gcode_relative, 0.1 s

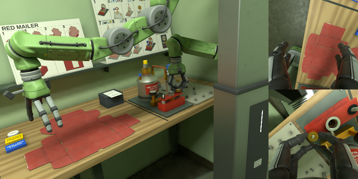R 250 88 85, 0 0 -100, 38 92 0, 23, tips 18 -19 146, 18 19 147, -18 7 141, -18 -7 141. L 72 764 179, 0 0 -100, 92 40 0, 126, tips 18 74 147, 18 -74 147, -18 -74 147, -18 74 147. Base. Camera -633 701 458, 88 -35 -31, -41 -91 -12

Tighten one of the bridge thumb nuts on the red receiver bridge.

T1 G91 G1 X0.0 Y0.0 Z0.0 A0.0 B0.0 C0.0 S23.9
T1 M100 (thumb) -0.1 -2.0 0.5
